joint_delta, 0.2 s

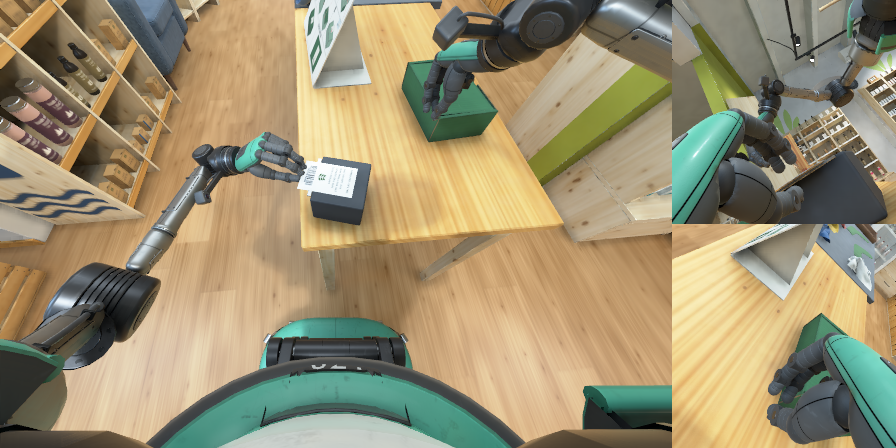R joints 90 61 -72 115 61 -71 45, 564 -190 167, 1 0 -100, 99 17 1, 6, tips 15 36 124, 24 58 126, 6 58 125, -10 40 66, -22 39 60. L joints 39 24 -23 66 138 -94 -97, 480 81 79, -18 -92 -34, 8 33 -94, 21, tips 15 -29 124, 24 -66 125, 6 -65 125, -10 -40 66, -21 -39 59. Torso joints 158. Base. Head 0 50. Camera 174 0 456, 44 0 -90, 0 -100 0

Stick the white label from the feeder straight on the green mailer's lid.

R500500500500500500500499t500500500i499500499m500500500r500500500l500500500 L489494500518494518500494t500501500i500501500m500501500r500500501l500501500 B500500500 E501500
